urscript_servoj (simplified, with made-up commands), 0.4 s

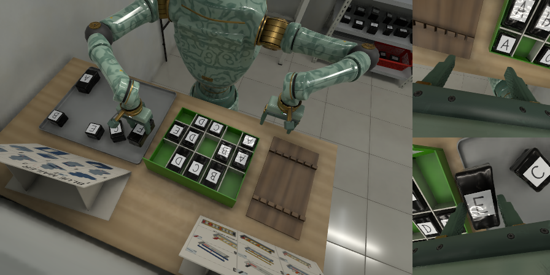R joints 105 22 -90 79 -125 112 21, 585 -109 117, 0 0 -100, -2 -100 0, 56. L joints 147 75 -123 121 -114 114 6, 415 360 180, 0 1 -100, 0 -100 -1, 89. Torso joints 228. Base. Camera 937 265 880, -47 -15 -87, -37 93 4
right: servoj([1.8388, 0.3886, -1.5662, 1.3714, -2.1738, 1.9491, 0.3634])
right: rq_move(126)
left: servoj([2.5597, 1.3059, -2.1403, 2.1176, -1.9868, 1.9947, 0.1054])
left: rq_move(49)
set_torso([0.228])
set_base([0.000, 0.000, 0.0000])

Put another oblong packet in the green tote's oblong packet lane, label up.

right: servoj([1.8403, 0.0718, -1.5794, 1.0015, -2.1693, 1.9318, 0.3466])
right: rq_move(133)
left: servoj([2.5600, 1.3066, -2.1398, 2.1184, -1.9860, 1.9945, 0.1057])
